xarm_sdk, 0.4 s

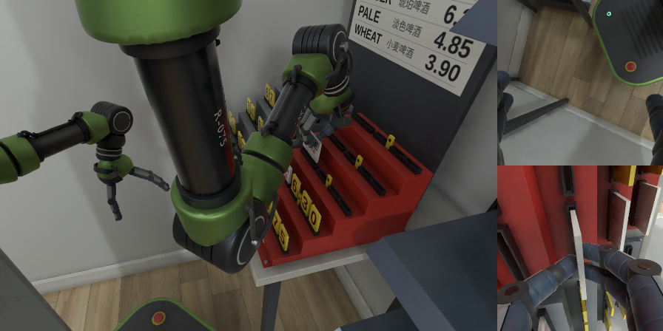R 498 -203 173, 6 23 -97, -76 65 11, 0, tips 0 -9 144, 12 8 146, -12 8 146. L 241 164 -28, 14 -44 -89, -83 43 -35, 126, tips 0 75 145, 12 -74 147, -12 -74 147. Base. Camera -69 -391 549, 65 43 -62, 55 -83 1
right.set_servo_cartesian([498.4, -202.5, 173.1, 173.8, 12.0, -131.8])
right.set_gripper_position(0)
right.move_thumb(0.0, -8.9, 144.4)
right.move_index(11.5, 7.7, 146.1)
right.move_middle(-11.5, 8.0, 146.0)
left.set_servo_cartesian([240.7, 164.2, -27.5, -158.8, -17.8, -124.2])
left.set_gripper_position(850)
left.move_thumb(0.0, 75.2, 145.4)
left.move_index(11.5, -74.1, 146.5)
left.move_middle(-11.5, -74.1, 146.5)
base.move(0.0, 0.0, 0.0)

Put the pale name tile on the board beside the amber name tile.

right.set_servo_cartesian([498.3, -203.2, 165.9, 174.0, 11.5, -131.8])
right.move_thumb(0.0, 3.7, 138.6)
right.move_index(11.5, -3.7, 141.3)
right.move_middle(-11.5, -1.8, 141.5)
left.set_servo_cartesian([240.6, 164.2, -27.5, -158.8, -17.8, -124.2])
